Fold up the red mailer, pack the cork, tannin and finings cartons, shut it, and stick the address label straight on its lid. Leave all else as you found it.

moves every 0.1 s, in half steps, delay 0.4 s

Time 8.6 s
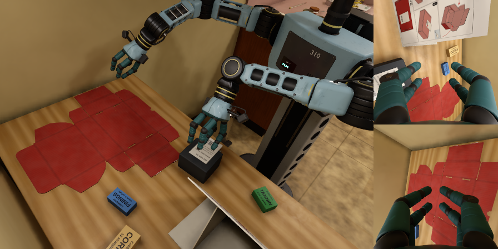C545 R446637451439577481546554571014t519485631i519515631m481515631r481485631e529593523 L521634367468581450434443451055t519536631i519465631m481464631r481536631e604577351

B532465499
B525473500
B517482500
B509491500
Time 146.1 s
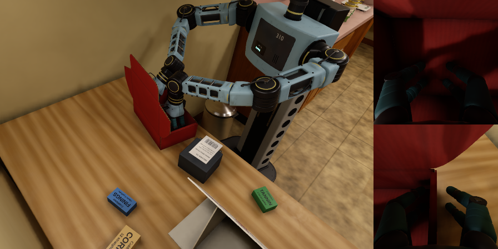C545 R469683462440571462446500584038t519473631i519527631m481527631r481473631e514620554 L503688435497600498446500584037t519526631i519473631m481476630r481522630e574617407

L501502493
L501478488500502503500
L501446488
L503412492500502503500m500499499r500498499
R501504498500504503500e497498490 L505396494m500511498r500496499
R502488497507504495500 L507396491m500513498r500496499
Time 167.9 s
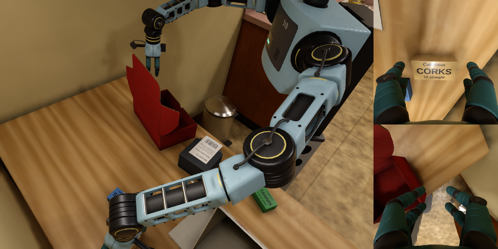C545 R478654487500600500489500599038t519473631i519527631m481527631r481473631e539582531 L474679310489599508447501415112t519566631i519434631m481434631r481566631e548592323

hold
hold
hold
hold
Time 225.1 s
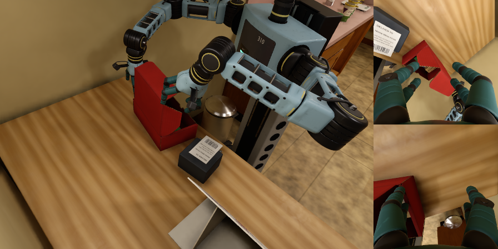C545 R461669474497600504459495591112t518434632i519566631m481567631r481435631e496602539 L503620392467589533406465500061t519538631i519461631m481461631r481539631e591588347

Rt500492496 L480590532
L480592535
L487578539
L497548543
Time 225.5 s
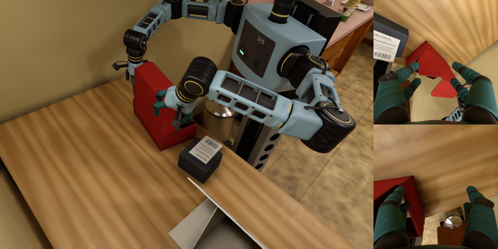C545 R461669474498600504459495591112t519435631i519566631m481567631r481434631e496602539 L499629389475588541405469507061t519538631i519462631m481462631r481538631e586592347

L505522545
L508508547e492492504
L508506547
L504506549
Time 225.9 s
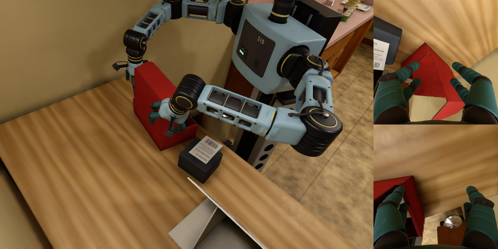C545 R461669474498600504459495591112t519434631i519566631m481567631r481434631e496602539 L496644395475588541405470507061t519538631i519462631m481462631r481538631e583597348

Rt500492497 L510504546499500502500
L522498537494500508500
L534498532490500515500
L542506528488500519500
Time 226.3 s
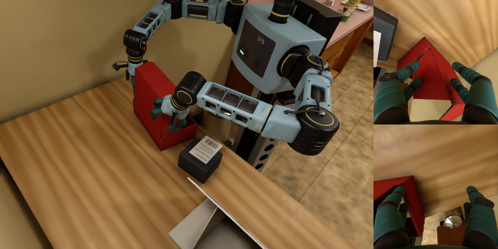C545 R461669474498600504459495591112t519434631i519566631m481567631r481434631e496602539 L497646403474588541405469507061t519538631i519462631m481462631r481538631e581597349

L543516526488500521500
Rr500518506 L543524526487500523500r500499500
Rt500495498 L540528527487500523500m500501500
Rt500496498r500518505 L539532525485500522500r500497500
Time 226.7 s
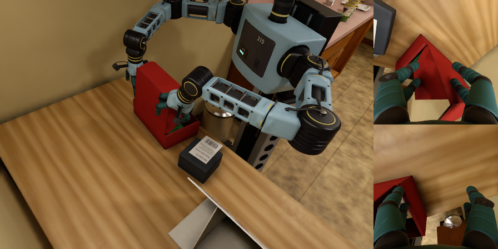C545 R461669474498600504459495591112t519432630i519566631m481567631r481434631e496602539 L501646410469588537407464508061t519538631i519462631m481461631r481539631e582596349

Rr500518505 L537536524487500520500m500501501r500495500
Rt500497499 L535540523489502517500
Rt500497499 L534542522491502511500r500492500
Rt500498499 L531544522r500489501
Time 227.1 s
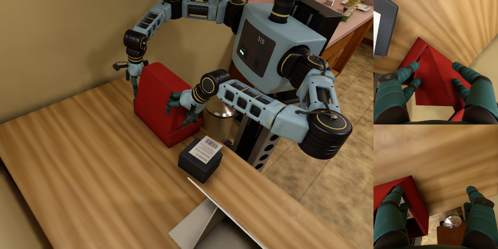C545 R461669474498600504459495591112t519431630i519566631m481567631r481434632e496602539 L508650414457585530413452511061t519538631i519462631m481462631r481542631e588597347

Rr500516504 L525536517m500500499r500487501
Rt500501500 Lr500488500
Rr500514503 L506510505r500488500
Rt500502501r500513503 Lr500485500
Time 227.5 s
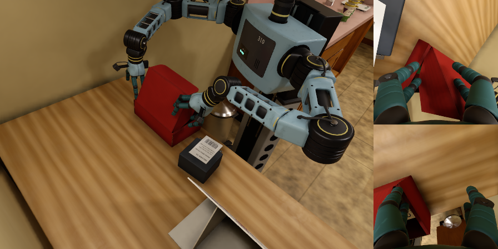C545 R461669474498600504459495591112t519430630i519566631m481567631r481436632e496602539 L514656417449582525418444514060t519538631i519462631m481462632r481545631e591600346

Rt500502502r500512503 Lr500484500
R498514506508500503500t500503502r500511503 Lr500482499
Rt500504502r500510503 L498506499505502491500r500481499
Rt500505502 L493502492515502481500r500480499
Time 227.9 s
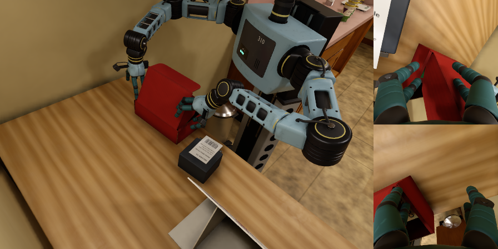C545 R462669473498600505458495591112t518430629i519566631m481567631r481438632e496602539 L516659418448582525419444514060t519538631i519462631m481462631r481544631e591602346

Rr500509503 L487496487523502475500r500480499
Rt500506502r500508503 L484492485528502471500r500481499
Rr500508502 L484486482529498472500e500490500
Rt500507502r500507502 L484482482528496474500r500491499e497490500
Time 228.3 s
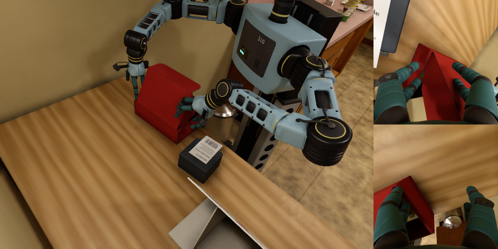C545 R461669473497600504458495591112t518431630i519566631m481567631r481437632e496602539 L516659418450582527417445513060t519538631i519462631m481462631r481543631e591602346

Rr500506502 L488472483520488478500r500496499
Rt501507503 L494460485507476485500r500499499
Rt501507503r500505502 L500448487494466488500r500503500
Rt501508503r500504501 L503444487489460489500r500510501
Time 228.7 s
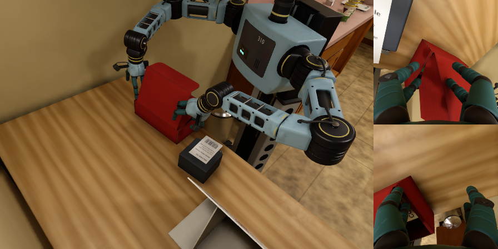C545 R461669473497600504458495591112t518431630i519566631m481567631r481437632e496602539 L514658416463584541409458505060t519538631i519462631m481462631r481528631e592600346

Rr500504501 L501452488489466491500r500511501
Rt500509503r500503501 L499472494r500509500
hold
Rt500510504r500502501 Lr500503500
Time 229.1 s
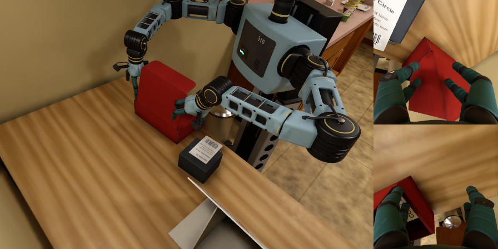C545 R462669473497600504458495591112t519432630i519566631m481567631r481437632e496602539 L513650413466585539406467489060t519538631i519462631m481462631r481527630e593598345

Rr500501501
Rt500511504r500501500
Rr500501500
Rr500500499
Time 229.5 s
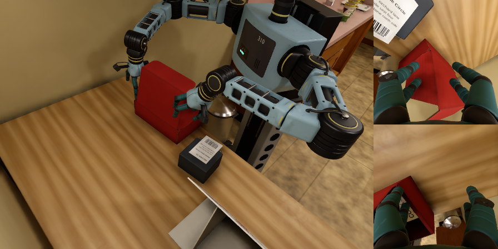C545 R461669473497600504458495591112t519432630i519566631m481567631r481437632e496602539 L513646411464588532407469479060t519538631i519462631m481462631r481537631e592595346

Rt501512505 L496500505
Rr500499500
Rt501513505r500498500
hold
Rr500498499
Rt501514504r500498499
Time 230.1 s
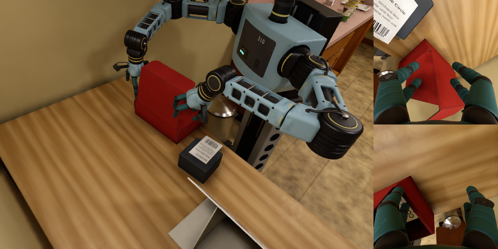C545 R461669473497600504458495590112t518432630i519566631m481567631r481437632e496602539 L513646411464588532407469479060t519538631i519462631m481462631r481538631e592595346

Rr500497499 L499502504
L504506514
Rt500515504r500496499 L511510524500498500500
Rr500496498 L507512536
L499512543m500499501
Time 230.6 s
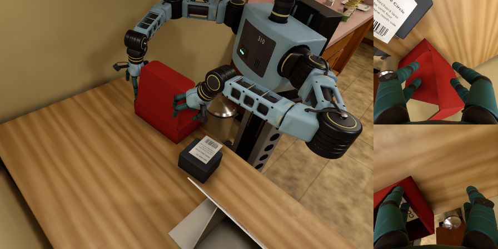C545 R461669473497600504458495590112t519432631i519566631m481567631r481436632e496602539 L513646411464588532407469479060t519538631i519462631m481462631r481538631e591595346

L492504542494498501500
Rr500496498 L490494538489498501500e451482517
Rt501515505r500495498 L494484533480496502500e448472520
L499480530476494504500
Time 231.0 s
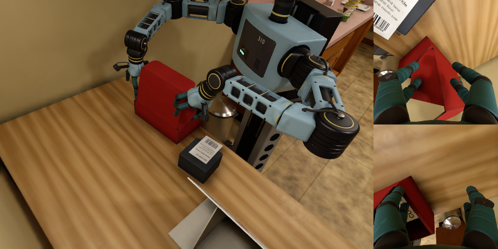C545 R462669473497600504457495590112t519433630i519566631m481567631r481435632e496602539 L514648416464588531407469479060t519538631i519462631m481462631r481538631e589595346

Rt501515505 L500482523479494504500
Rr500495498 L500490513488496503500
Rt500515505 L498496506m500501500
Rt500515505
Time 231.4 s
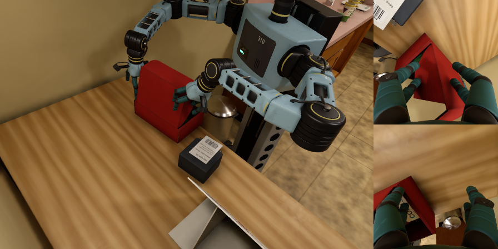C545 R461669473497600504457495590112t519433630i519566631m481567631r481435631e496602539 L513646421463590524408467480060t519538631i519462631m481461632r481538631e582593349

Lm500501499
hold
hold
R495512506517498495500 Lm500501500r500499500
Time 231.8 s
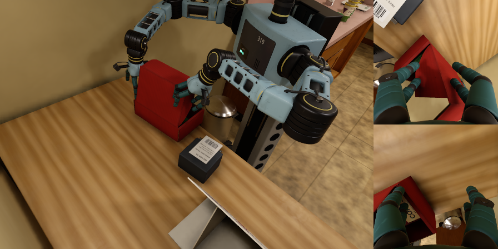C545 R461669473496600504458495590112t519434631i519566631m481567631r481434631e496602539 L513645423461590517409464480060t519538631i519462631m481461632r481538631e577589351

R490508503526492487500
R486508502526482487500
R483512499519474492500 Lm500502500
R480516500511466496500 Lm500502500
R479518501508464499500
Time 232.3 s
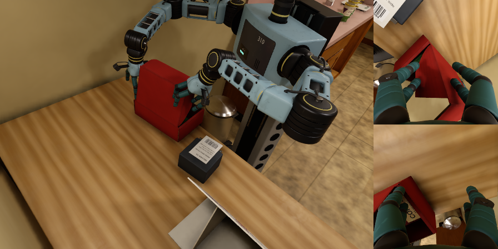C545 R461669473497600504457495590112t519434631i519566631m481567631r481434631e496602539 L513645423461590517409464480060t519538631i519462631m481461631r481539631e577589351

R480518502506466502500
R485520503501472508500t499513504
R489520507493480515500t499512504
R497520510487490520500
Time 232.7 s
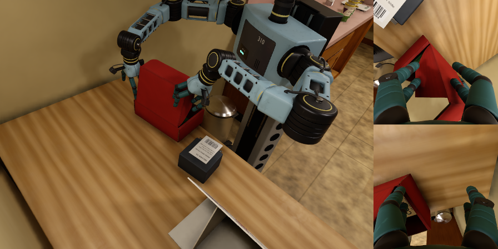C545 R459668472502599511444492583112t519435632i519566631m481567631r481434631e495602532 L513645423461590517409464480060t519538631i519462631m481461631r481538631e577589351

R499518512491496518500r500499500 Lm500503500r500498500
R500516510497500513500t500511503
Rr500502501
Rt500510503r500503501
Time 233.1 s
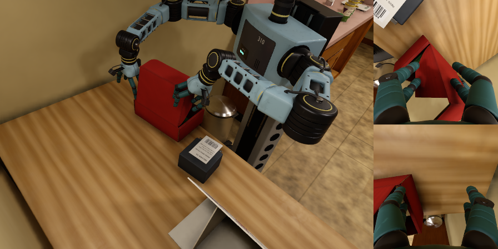C545 R456669471497600505430494571112t518435632i519566631m481567631r481431630e496603536 L513645423461590517409464480060t519538631i519462631m481461631r481538631e577589351

Rt500509503r500504502
Rr500505502
Rt500508503r500506502
R497514508508500503500t500508502
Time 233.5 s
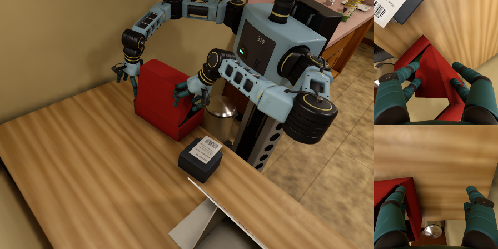C545 R456669471491600498430495571112t519436632i519566631m481567631r481430629e496603539 L513645423461590517409464480060t519538631i519462631m481462631r481538631e577589351

R495514506515500497500r500507502
R493512505526500487500t499507502r500508503
R492510501536496480500r500508503
R490510497537490478500r500509504
R494510495530488485500t499507503
R495514496517486495500
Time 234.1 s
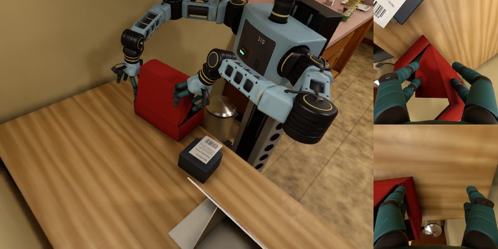C545 R456669471494600501429495571112t519436632i519566631m481567631r481430629e496603538 L513645423461590517409464480060t519538631i519462631m481462631r481538631e577589351

R500518503503490510500r500498500
R504520508490494520500t500507502r500495498
R506520512482498526500 Lm500503500
R506520512479498527500t501506502r500496498
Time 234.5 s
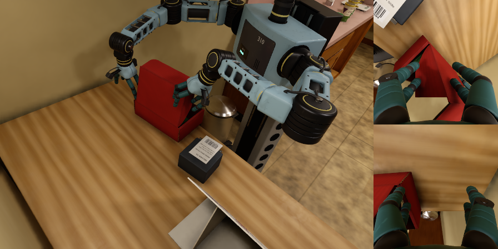C545 R454668470506599515425495566112t518435631i519566631m481567631r481439633e494603525 L513645423461590517409464480060t519538631i519462631m481462631r481538631e577589351

R505518509485498522500t501506502
Rr500497499
Rt500505502
Rt500503501r500498500 Lr500500499
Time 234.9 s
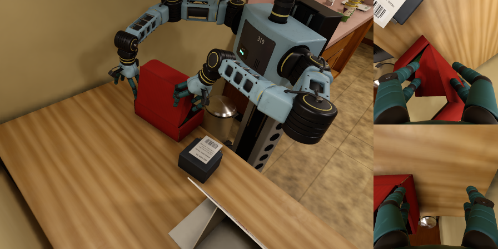C545 R455669470497600505424494564112t518435631i519566631m481567631r481436632e495603531 L513645423461590517409464480060t519538631i519462631m481462631r481538631e577589351

R502516504t500502501r500499500 Lm500504500
Rt500501500
Rt500501500
Rt500499500 Lr500500501
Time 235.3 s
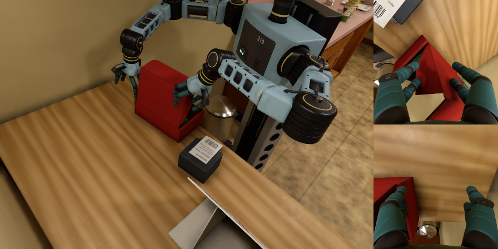C545 R455669471492600498424495564112t519438632i519566631m481567631r481433631e496603538 L513645423461590517409464480060t519538631i519462631m481462631r481537631e577589351

R505508504506504505500
R508494503506512505500t500499500r500501501 Lm500503500
R512486504506518505500t500499499
R516486502505518504500t500498499
R514494501503514502500t500498499
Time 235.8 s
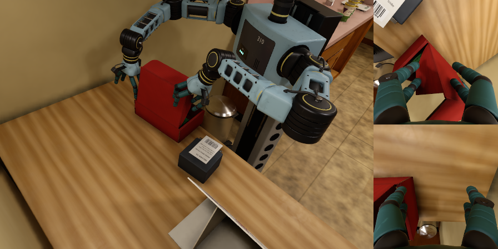C545 R455669471492600498424495565112t519437632i519566631m481567631r481433630e496603538 L513645423461590517409464480060t519538631i519462631m481462631r481538631e577589351

R510506500502508501500r500497499
R504516501
R500522503 Lm500502500
R499522504r500497499
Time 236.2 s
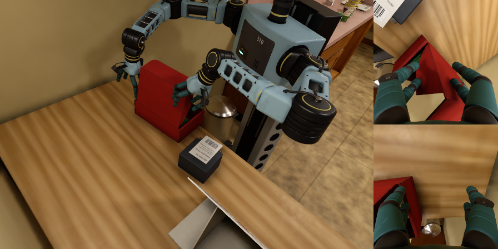C545 R456667471491600502430493571112t519435632i519566631m481567631r481436632e496602538 L513645423461590517409464480060t519538631i519462631m481462631r481538631e577589351

hold
L500500500
Rr500502501
Rr500503501 Lm500502500
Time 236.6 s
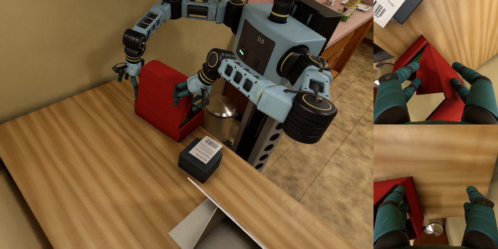C545 R457669472492600501432494573112t519434631i519566631m481567631r481432631e496602538 L513645423461590517409464480060t519538631i519462631m481463631r481538631e577589351

Rr500505502
Rr500506502 Lr500499499
Rr500507502 Lm500501500
L505500507497498500500
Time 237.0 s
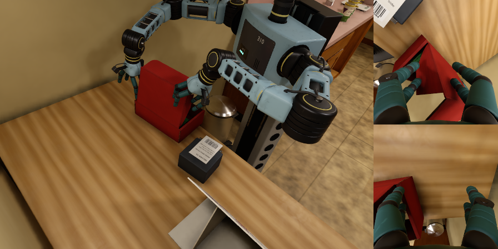C545 R457669472493600500432495573112t519433631i519566631m481567631r481429630e496603538 L513645423461590517409464480060t519538631i519462631m481462631r481538631e577589351

Rr500508503 L512502517494492501500r500499500
L519504528486488502500
Rt499501501r500509504 L524506534475488503500
Rr500509504 L524510534466488504500
Rr500509504 L524514534462490506500
Rr500510504 L522518533464490507500r500497500
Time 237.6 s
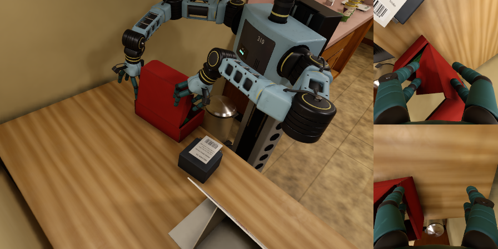C545 R457669472492600500432495573112t519434631i519566631m481567631r481431629e496603539 L514645424460591515409464479060t519538631i519462631m481462631r481538631e576589352

L522518530465490508500m500501499
Rr500510504 L519518525474492507500
L510514516483496505500r500494501
Rr500510504 Lr500491501
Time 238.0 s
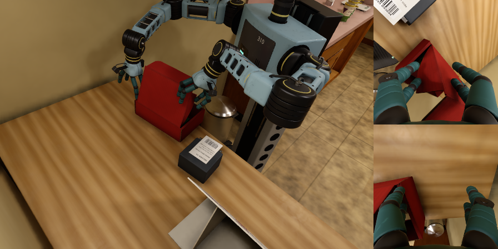C545 R457669471492600500432495573112t518434631i519566631m481567631r481432630e496603539 L518646429458591496412458479060t519538631i519462631m481462631r481539631e564585360

Rt499500500 Lr500489501
Lm500500501r500487501
Rr500510503 Lr500486500
L499500502507500495500m500500501r500486500
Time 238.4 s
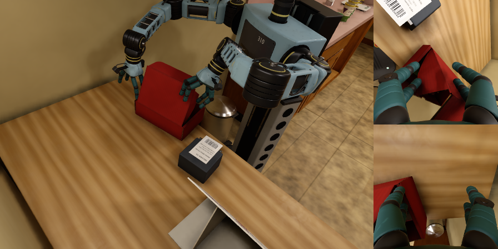C545 R457669471492600500432495573112t519434631i519566631m481567631r481433631e496603539 L521648433454586479415450482060t519538631i519462631m481463630r481544631e554583371

R498512503t499500499r500511503 L494492498522498492500r500485499e530502465
L489484491535500492500r500486499
Rr500512504 L487480484542502492500
L485482478543504493500m500503500
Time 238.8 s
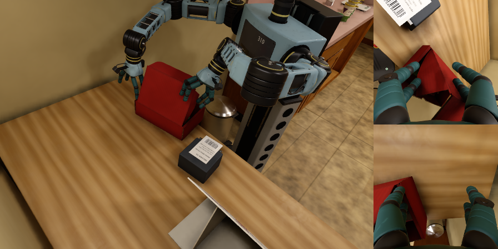C545 R457669471492600500432494573112t519434631i519566631m481567631r481433631e496603539 L521649433453586479415450483060t519538631i519462631m481462631r481543631e553583371

Rt500501501r500512504 L481484472545508495500m500504500r500494499
R499504502510498500500 L483488474535508497500r500496500
R497492498517492495500 L488492483523506500500r500499500
R497486498517486495500 Lm500505499r500501500
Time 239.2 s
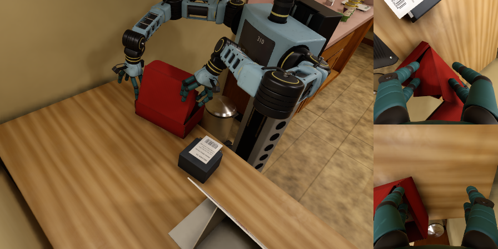C545 R457670471492600500432495573112t518434630i519566631m481567631r481433631e496603539 L519646432458591496413458473060t519538631i519462631m481460631r481533631e560584363

R497488500508482499500 Lr500503500
R502492504498478506500r500507502 Lr500503500
R502494507493478509500r500503501 Lm500504500r500504500
R503498505491480508500t499497500r500499500 Lm500504500r500504500
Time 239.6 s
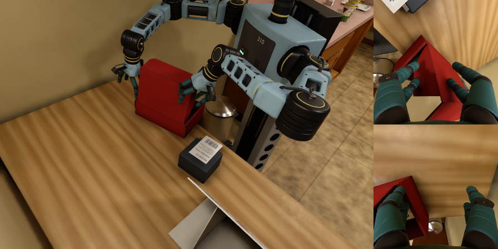C545 R457668471495600505429493570112t519435631i519566631m481567631r481438632e495602535 L516644428460590516411466470060t519538631i519462631m481461631r481531631e574590352

R502508504492488507500t499496499r500494498 Lr500504500
R502516501495490503500r500492498
R500522500498490503500t500496498r500491497 Lr500502500
R499526494500484503500r500491497
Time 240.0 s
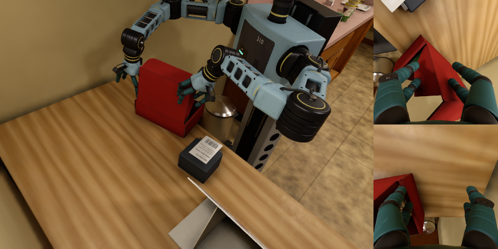C545 R456667471491600503422491562112t519436632i519566631m481567631r481443634e496602537 L516644428460590516411466470060t519538631i519462631m481462631r481534631e575590352

R500524487502476504500r500491497
R501520486503474505500r500491497
Rt500496498r500493497
R505516494503492505500
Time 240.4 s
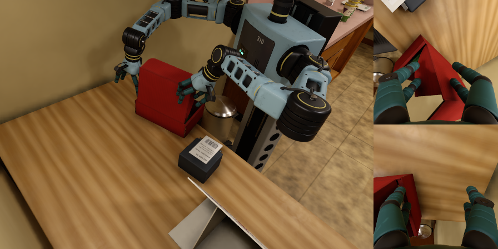C545 R455668471490599498419493558112t518435632i519566631m481567631r481439633e496602540 L516644428460590516411466470060t519538631i519462631m481462631r481537631e574589352

hold
Rr500495498
Rt500496498 Lm500503500
Rr500497500
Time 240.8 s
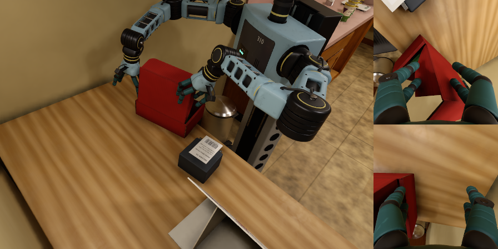C545 R455669470490599497412493547112t518435632i519566631m481567631r481434631e496603538 L516644428460590516411466470060t519538631i519462631m481462631r481538631e574590352

Rr500498500
Rt500497499r500499501 L503500502500496500500
Rr500500501 L510498510504490498500
Rr500501501 L515498520502484497500m500502500
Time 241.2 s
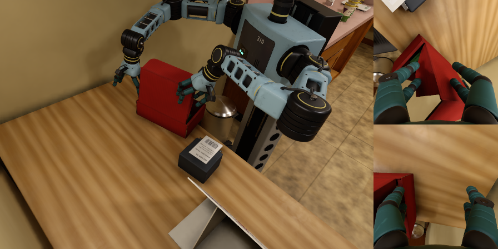C545 R455669469491600497412493547112t518433631i519566631m481567631r481431629e496603538 L516644428460590516411466470060t519538631i519462631m481462631r481538631e574590352

L519500528491484498500
Rt500498500r500502501 L519504530478486498500
Rt500499500r500503501 L520508533469490501500
Rr500505501 L515508530469492501500
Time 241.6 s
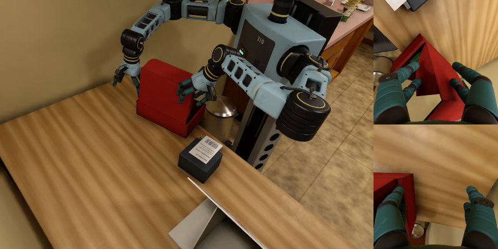C545 R455669469491600497412494546112t518433631i519566631m481567631r481431630e496603538 L517644429460590516412466466060t519538631i519462631m481463631r481538631e574589353

L510506520479494501500
Rt501500500r500506502 Lm500501500
Rt500501500r500507503
Rr500508503 L502500501m500500501
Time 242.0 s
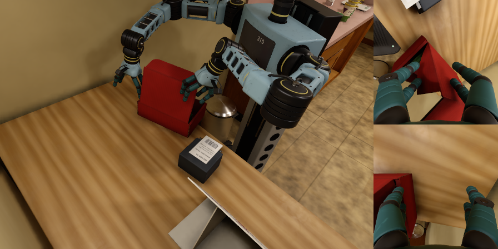C545 R455669469491600497412494546112t518432631i519566631m481567631r481430630e496603538 L520645434459591501415462464060t519538631i519462631m481463631r481538631e565586359

Rt500501500
Rt500501500r500508503
Rr500508504
Rt500501500r500509504 L503506505492496501500
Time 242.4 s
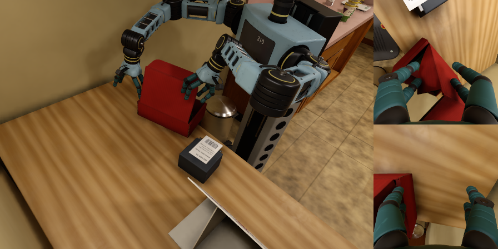C545 R456669469491600497412494546112t519433631i519566631m481567631r481431629e496603538 L521646435459591494415460465060t519538631i519462631m481463631r481539631e559584365

L507514513482490504500m500500499r500499500
Rt500501501r500510504 L509518517476490504500
L510520520475492506500r500498500e451484571
Rr500510504 L510522516475494506500m500501500r500497500
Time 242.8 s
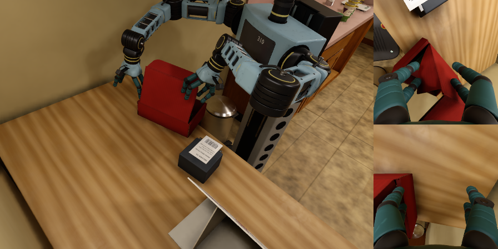C545 R456669469491600497412494546112t519433630i519566631m481567631r481431630e496603538 L521646436459591494415460465060t519538631i519462631m481462632r481539631e559584365

L509522515477496507500
Rt500501500r500511504 L507516511482498506500
Lr500495501
Rt500501500r500511504 L502504501
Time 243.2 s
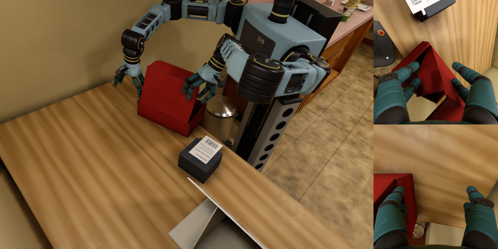C545 R456669469491600497412494546112t519434631i519566631m481567631r481432630e496603538 L523648438457588480419453466060t519538631i519462631m481462631r481540631e552582374

L500502500498500499500r500494500
Lr500493500
L500502500m500502500
Lr500493500
